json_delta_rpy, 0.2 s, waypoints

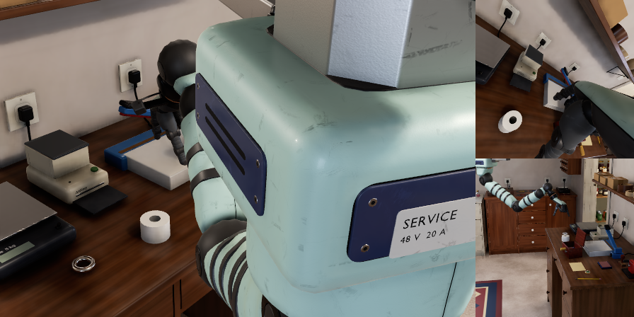R 711 -43 982, 4 -17 -98, 99 12 2, 72, tips 15 -12 123, 26 105 125, 5 44 75, -11 40 66, -27 38 60. Base. Camera -247 174 1486, 82 -30 -48, -33 -94 3

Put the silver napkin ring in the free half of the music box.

{"arm": {"position": {"x": 7.3, "y": 46.2, "z": -25.4}, "rotation": {"roll": 0.9, "pitch": -0.8, "yaw": 4.8}, "grip": 0.74, "thumb": {"thumb_x": 0.0, "thumb_y": 0.3, "thumb_z": 0.1}, "index": {"index_x": 0.0, "index_y": -0.8, "index_z": -0.1}, "middle": {"middle_x": 0.0, "middle_y": -0.3, "middle_z": 0.2}, "ring": {"ring_x": 0.1, "ring_y": -0.1, "ring_z": -0.2}, "little": {"little_x": 0.3, "little_y": 0.1, "little_z": -0.1}}, "base": {"forward": 0.0, "left": 0.3, "turn_left": 0.0}}
